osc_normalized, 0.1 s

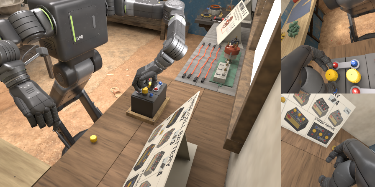R 325 -394 237, 0 0 -100, 100 0 0, 20, tips 15 22 124, 15 72 126, 6 44 74, -10 41 66, -21 39 59. L 385 14 153, 0 1 -100, 81 58 0, 31, tips 15 -24 124, 24 -70 126, 6 -70 125, -10 -42 59, -22 -40 54. Base. Camera 780 -587 671, -46 65 -61, 81 58 2

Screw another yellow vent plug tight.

[0.000, 0.000, 0.000, 0.000, 0.000, 0.000, 0.58, 0.000, 0.000, 0.000, 0.000, 0.000, 0.000, 0.000, 0.000, 0.000, 0.000, 0.000, 0.000, 0.000, 0.000, 0.000, 0.002, 0.001, 0.000, -0.001, -0.008, 0.318, 0.35, 0.000, 0.000, 0.000, 0.000, 0.000, 0.000, 0.000, 0.000, 0.000, 0.000, 0.000, 0.000, 0.000, 0.000, 0.000, 0.000, 0.000, 0.000]
